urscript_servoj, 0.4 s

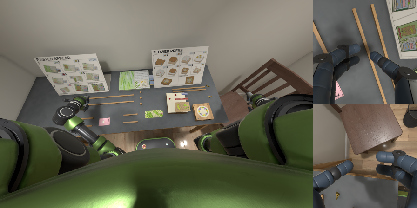R joints 70 4 119 43 -83 106, 327 -653 141, 24 -41 -88, -97 -13 -20, 34, tips 0 -26 130, 12 25 130, -12 24 130. L joints 46 -10 128 44 -75 110, 436 456 114, 39 24 -89, 87 -40 28, 16, tips 0 17 145, 12 -16 147, -12 -16 147. Torso joints 598. Base. Camera 91 -6 781, 41 -3 -91, -9 -100 0
servoj([1.2286, 0.0643, 2.0820, 0.7563, -1.4508, 1.8473]) # right
rq_move(186) # right
set_thumb([0.000, -0.026, 0.130]) # right
set_index([0.012, 0.025, 0.130]) # right
set_middle([-0.012, 0.024, 0.130]) # right
servoj([0.7985, -0.1707, 2.2327, 0.7637, -1.3160, 1.9265]) # left
rq_move(223) # left
set_thumb([0.000, 0.017, 0.145]) # left
set_index([0.012, -0.016, 0.147]) # left
set_middle([-0.012, -0.016, 0.147]) # left
set_torso([0.598])
set_base([0.000, 0.000, 0.0000])

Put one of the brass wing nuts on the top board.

set_index([0.012, 0.024, 0.130]) # right
set_middle([-0.012, 0.025, 0.130]) # right
servoj([0.9619, -0.0383, 2.0054, 0.7704, -1.2262, 1.8196]) # left
set_thumb([0.000, 0.017, 0.146]) # left
set_index([0.012, -0.016, 0.146]) # left
set_middle([-0.012, -0.015, 0.146]) # left
set_base([0.000, 0.000, -0.0001])
